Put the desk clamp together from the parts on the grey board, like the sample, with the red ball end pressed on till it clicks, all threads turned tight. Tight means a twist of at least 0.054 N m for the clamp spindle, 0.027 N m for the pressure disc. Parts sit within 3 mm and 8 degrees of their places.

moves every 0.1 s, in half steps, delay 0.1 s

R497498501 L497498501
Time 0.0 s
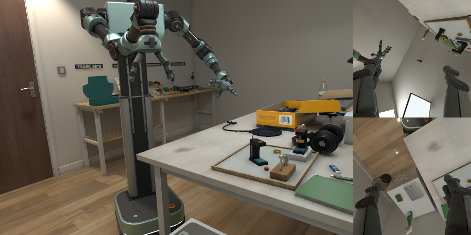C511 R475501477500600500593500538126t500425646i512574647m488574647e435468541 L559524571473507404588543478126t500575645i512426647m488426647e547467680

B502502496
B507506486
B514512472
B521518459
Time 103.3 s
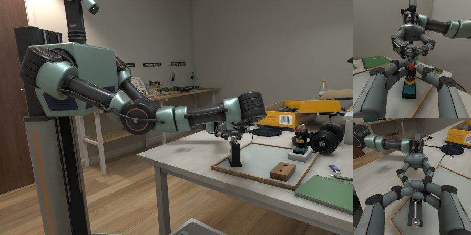C511 R546555467494550586600501506000t500494629i512504630m488504630e470528425 L547561472497496400400500503017t500518646i512484647m488484647e471552543

R496510499 L497490498534502499500
R494512498 L497490498542502499500
R494518498 L500490500537502498500
R494522498 L500492500529502500500t500496500i500504500m500504500
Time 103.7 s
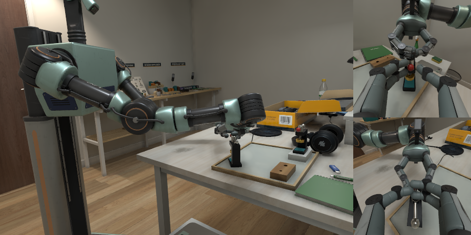C511 R546556467495550587600499506000t500494629i512504630m488504629e470528425 L547560472496521402400500504017t500518646i512484647m488484647e471552542

Lt500495500i500505500m500505500
R495522497 L501500498504500501500t500495500i500505500m500505500
Lt500495500i500505500m500506500
Lt500495500i500505500m500506500
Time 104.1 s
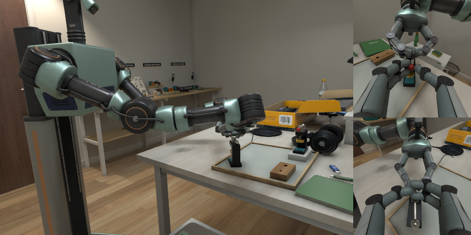C511 R546556467495550586600499507000t500494629i512504630m488503628e470528425 L547560472496531405400500505008t500513646i512489647m488488647e472551541

Lt500499500i500506500m500506500
Lt500497499i500502499m500502499
Lt500494497i500504498m500504498
Li500502498m500502498
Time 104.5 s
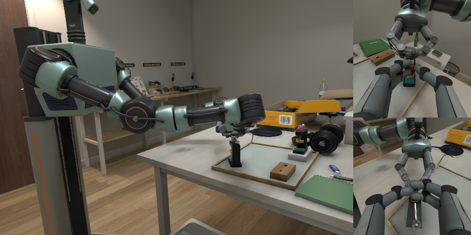C511 R546556467495550586600498507000t500494629i512504630m488503628e470527425 L547560472495531405400500505005t500513646i512491647m488491647e472551541

L501498503500502500500t500492497i500505498m500505498
L501498506498506499500
L503498507498506499500
L505498508500506500500
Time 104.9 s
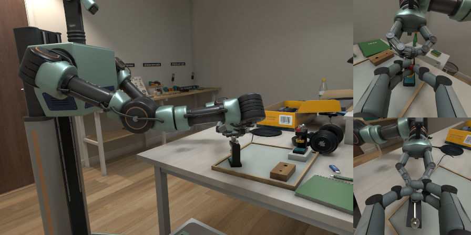C511 R546556467495550586600498507000t500494629i512504630m488503628e470527425 L547560473493530405400500507003t500511646i512491647m488491647e473550541

hold
hold
hold
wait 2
L503500499
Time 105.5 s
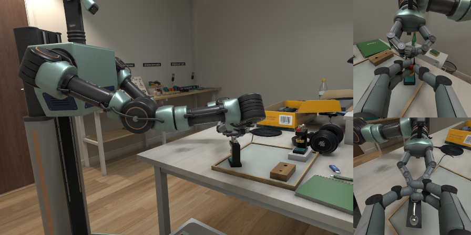C511 R546556467495550586600498507000t500494629i512504630m488503628e470527425 L548560474491530405400500509003t500510646i512491647m488491647e475549542

hold
hold
hold
L500500500t500495498
L499500502t500496499i500503499m500504499
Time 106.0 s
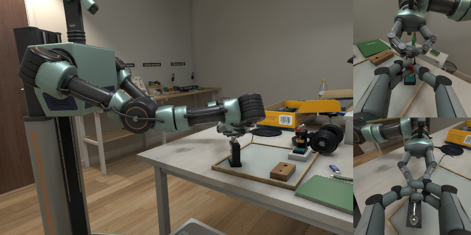C511 R546556467495550586600498507000t500494629i512504630m488503628e470527425 L548560474491530405400500509003t500510646i512491647m488491647e475549542

hold
Lt500496499m500503499
Lt500499499i500500499m500501499
Lt500503499i500496500m500497499
Lt500506499i500493500m500494499
Li500493500m500493499
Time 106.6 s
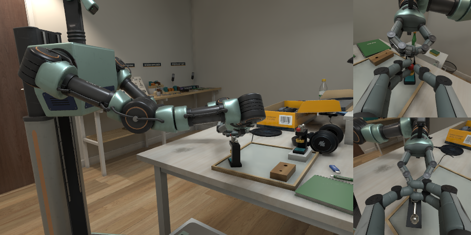C511 R546556467495550586600499507000t500494629i512504630m488503628e470527425 L548560474491530405400500509005t500512646i512490647m488490647e475549542

Lt500504500
Lm500497500
Li500499500
hold
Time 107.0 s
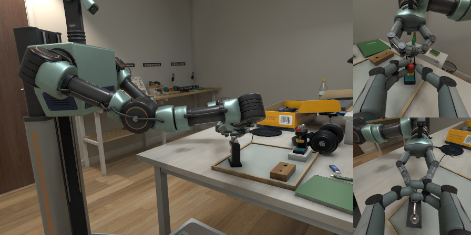C511 R546556467495550586600499507000t500494629i512504630m488503628e470527425 L548560474491530405400500509017t500517645i512484647m488484646e475549542

hold
L501500506t500509500i500491500m500491500
L501500510t500517500i500483500m500483500
L501500517t500525500i500476500m500476500
L500500519t500521500i500479500m500479500
L501502517
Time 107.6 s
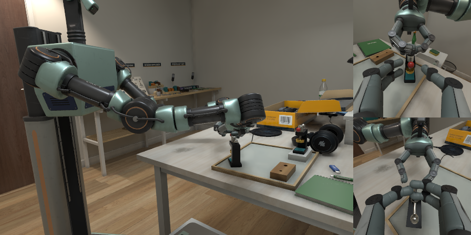C511 R546556467495550586600499507000t500494629i512504630m488503628e470527425 L548560477491530405400500509044t500531646i512470647m488470647e475549544

L500504512503500499500
L498510506506500499500
L496516499507498500500
L493524493507498500500
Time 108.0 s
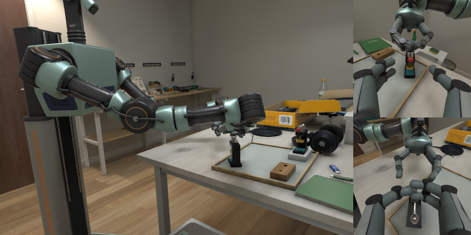C511 R546556467495550586600499507000t500494629i512504630m488503628e470527425 L548561480491532406400500509071t500544646i512457647m488457646e474549545

L491526485507498500500
L493528478507498500500
L493528474507498500500
L493528474509498501500
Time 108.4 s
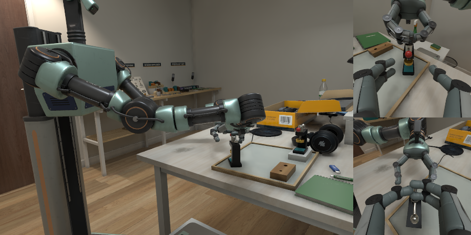C511 R546556467495550586600499507000t500494629i512504630m488503628e470527425 L546566477493537407400500508071t500545646i512457647m488457646e472551543

L491526473510498499500
L493524471508498498500
L494522470506498499500
L495518471506498499500
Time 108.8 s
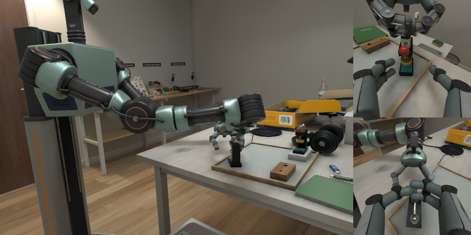C511 R546556467495550586600499507000t500494629i512504630m488503628e470527425 L545572472495543410400500506071t500545646i512457647m488457646e470553539

L495514471507500500500
L496508476504500501500
L498502484
L492500495
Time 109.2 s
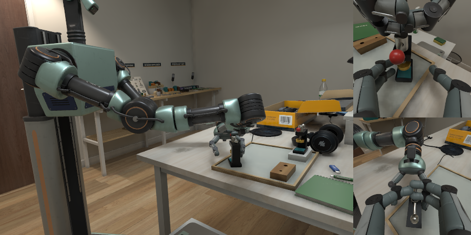C511 R546556467495550586600499507000t500494629i512504630m488503628e470527425 L544575466495546411400500506071t500545646i512457647m488457646e469552534

L485500505
L486500515
L492500523
L489500524502500501500
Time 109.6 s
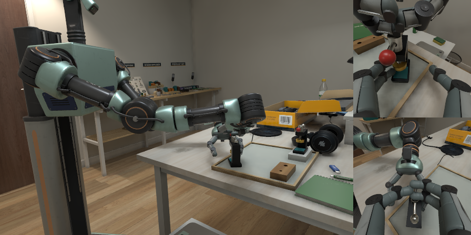C511 R546556467495550586600499507000t500494629i512504630m488503628e470527425 L541575466495546411400500505073t500545646i512454647m488457646e467554535

L481500518i500504500
L475500512i500505500
L472500503i500507500
L473500490i500509500
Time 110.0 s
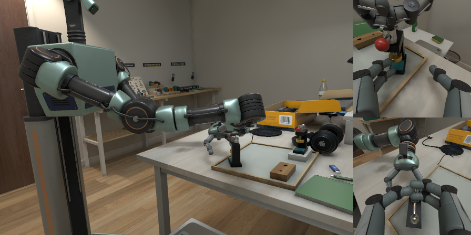C511 R546556467495550586600499507000t500494629i512504630m488503628e470527425 L538576471496547412400500505074t500545646i512451646m488457646e463557538

L473500482i500513500
L472500484i500518501
L475500491i500523501
L497498508i500529501
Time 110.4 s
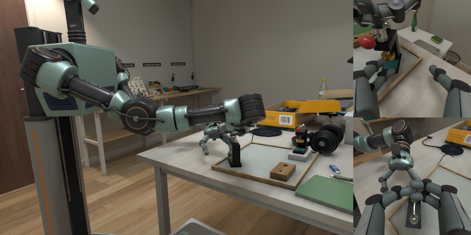C511 R546556467495550586600499507000t500494629i512504630m488502627e470528425 L534576471498547412400500503080t500545646i512439645m488457646e458560537

L527498518i500533501
L553500506i500515500
L559500483i500496501
R493522496 L539500459i500489501
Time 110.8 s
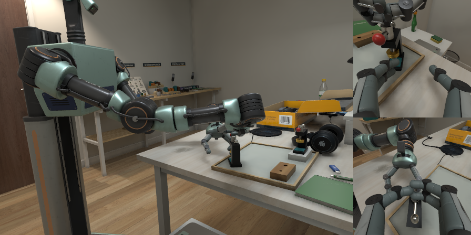C511 R546556467495550586600498507000t500494629i512504630m488503628e470527425 L538576473496546412400500505066t500545646i512468646m488457646e463557539

L513500447i500489501
L492498464
L484498495
L487500516
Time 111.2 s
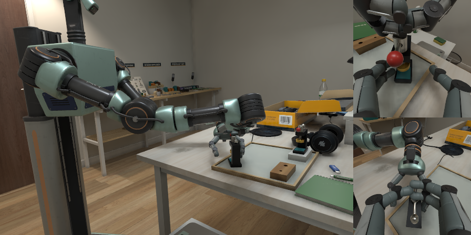C511 R546556467495550586600498507000t500494629i512504630m488503628e470528425 L543575465495547412400500506071t500545646i512457647m488457646e468553534

L492500523
L489500524
L481500518i500504499
L476500511
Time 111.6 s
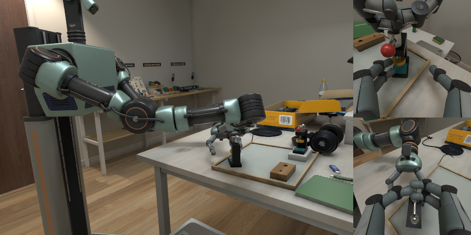C511 R546556467495550586600499507000t500494629i512504630m488503628e470528425 L540575469495547412400500505074t500545646i512452647m488457646e465555536

L473500501i500507500
L472500491i500508500
L473500482i500512501
L472500484i500518501
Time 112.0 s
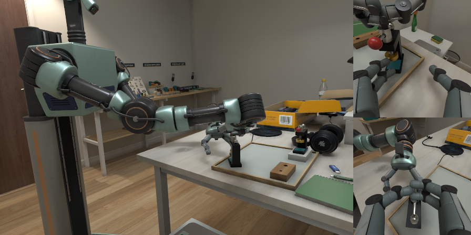C511 R546556467495550586600499507000t500494629i512504630m488502628e470528425 L536575471497547412400500504077t500545646i512445645m488457646e460559538

L475498491i500524501
L499498509i500529501
L528498519i500533501
L553500506i500514500
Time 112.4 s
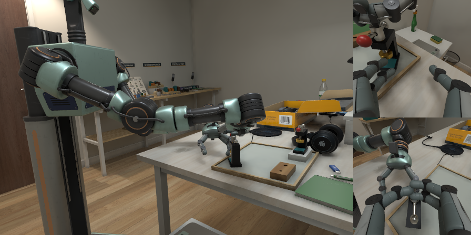C511 R546556467495550586600499506000t500494629i512504630m488503628e470528425 L533575472497546411400499503073t500545646i512452646m488457646e458560538

L559500483i500496501
L538500460i500489501
L513498447i500489501
L492498464
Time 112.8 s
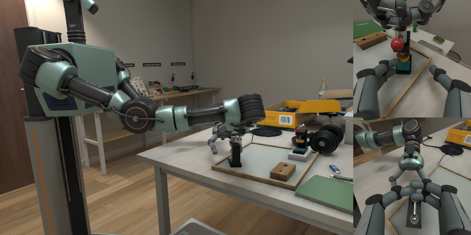C511 R546556467495550586600499507000t500494629i512504630m488503628e470528425 L543575470495546412400499505069t500545646i512462647m488457646e468553537

L486500493
L487500516
L492500523
L489500524
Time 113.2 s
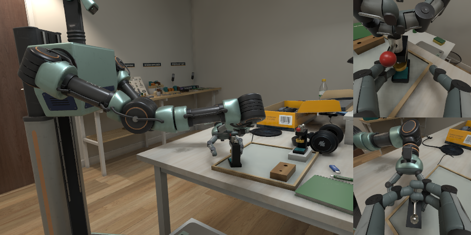C511 R546556467495550586600498507000t500494629i512504630m488503628e470528425 L541575466495547412400500505073t500545646i512454647m488457646e467554534

L482500520i500504499
L475500512
L472500503i500507500
L473500490i500508500
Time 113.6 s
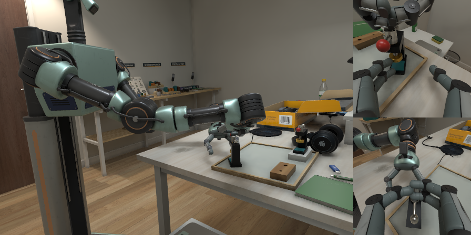C511 R546556467495550586600499507000t500494629i512504630m488503628e470528425 L538575471496547412400500505074t500545646i512451646m488457646e463557538

L473500482i500512500
L472500484i500517501
L475498491i500523501
L499498509i500528502
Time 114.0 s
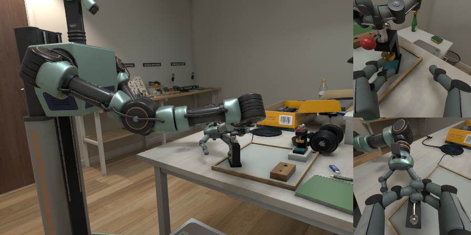C511 R546556467495550586600499507000t500494629i512504630m488502627e470528425 L534575471498547412400500503080t500545646i512439644m488457646e458560537

L528498519i500532501
L553500506i500512500
L558500485i500496500
L538500460i500489501
